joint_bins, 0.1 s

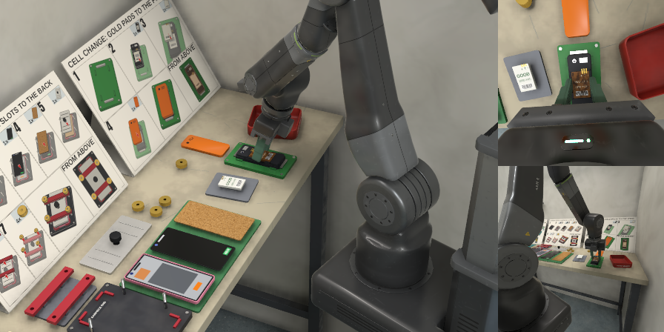R joints 3 27 111 13 26 -31, 462 -63 32, 28 8 -96, 29 -96 0, 33. Torso joints 432. Camera -565 1075 1144, 55 -58 -60, -74 -67 -3

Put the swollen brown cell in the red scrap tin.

128 126 128 127 131 129 62 128
